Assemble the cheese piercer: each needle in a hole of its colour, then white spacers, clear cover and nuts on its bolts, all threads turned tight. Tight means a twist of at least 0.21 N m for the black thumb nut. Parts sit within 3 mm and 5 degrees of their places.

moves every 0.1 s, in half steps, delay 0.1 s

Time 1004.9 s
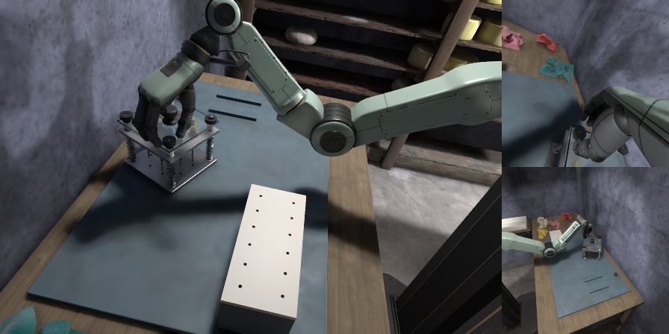C541 R469608396495600496422493438038t519527649i530585650m508585650r487548580e560604408

R496468548500520500500
R493478578500528500500
R493488598500530500500
R493498603500528500500
R493506603500528500500
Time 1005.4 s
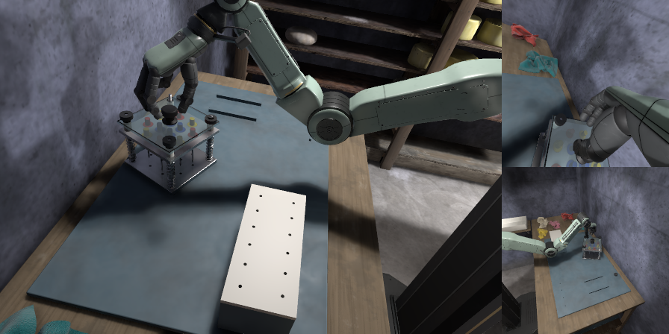C541 R468601413494600497411494455038t519527649i530585650m508585650r487548580e559600415

R494512602500528500500
R494514602501526502500
R493516603503524500500
R493520603503524500500
R493522600501526502500
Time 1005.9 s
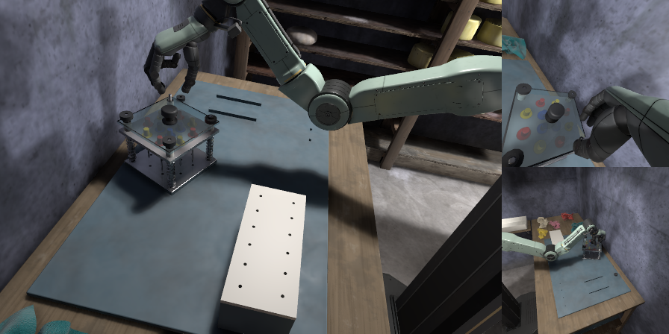C541 R465604442494600498402494479038t519527649i530585650m508585650r487548580e562598427

R492526599501524502500
R493528600501524502500
R493530600501526502500
R493532598503526500500
R492536596503526500500
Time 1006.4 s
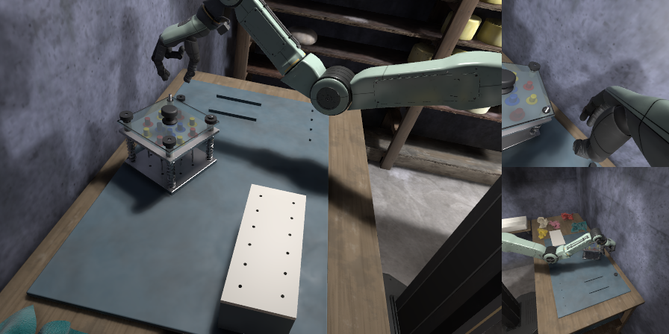C541 R463611470494600499400494503038t519527649i530585650m508585650r487548580e564594437

R492540596501526502500
R492546589501526502500
R494552582503528500500
R494552562503524500500
R496544535502518503500
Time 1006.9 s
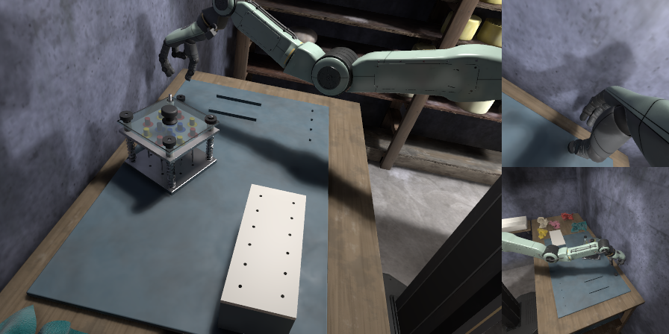C541 R461623496495600501404495528038t519527649i530585650m508585650r487548580e564585445

R496530515502512503500
hold
hold
hold
R500500500
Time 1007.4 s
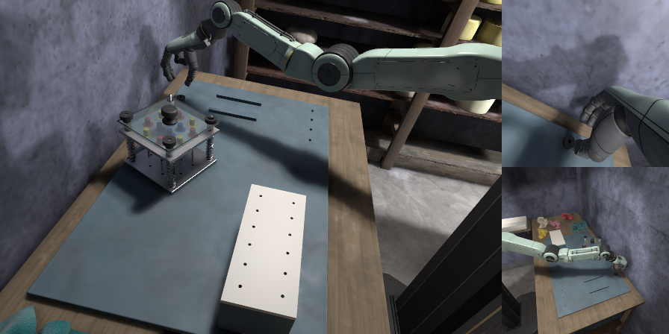C541 R460630501494600502407493537038t519527649i530585650m508585650r487548580e565584445

R500510500t500498500i500501501m500502500
R500526500
R502538499i500501500
R500544500
R501546502
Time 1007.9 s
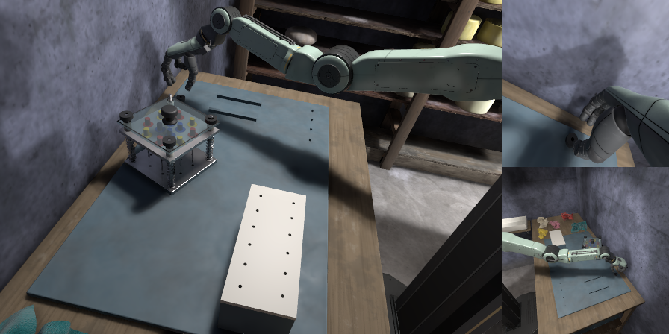C541 R460635501493600502407493537042t519526649i530586650m508587650r487548580e565585445

R501538502
R500530500
R500522500
R502514499
hold
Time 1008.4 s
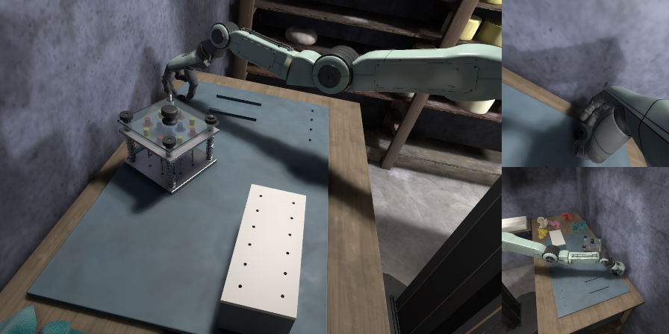C541 R460645501494600502407493537042t519526649i530587650m508587650r487548580e565585445

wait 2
Rt500503500i500499500m500498500
Rt500506500i500495500m500495500
hold
Rt500505500i500495500m500495500
Rt500505500i500495500m500495500
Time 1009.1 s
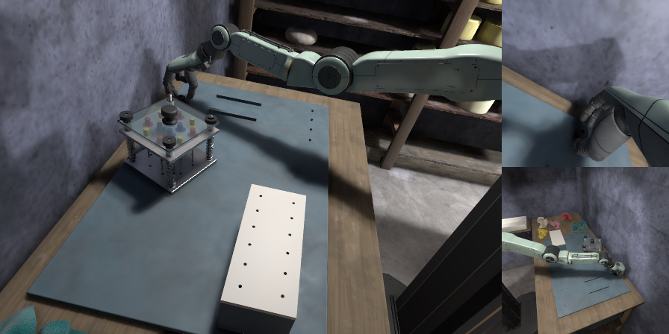C541 R461645501494600502407493537033t519530649i530583650m508582650r487548580e565586445

Rt500505500i500495500m500495500
Rt500505500i500495500m500495500
Rt500505500i500495500m500495500
Rt500500499i500501500m500495500
Rt500505498i500498499m500499499
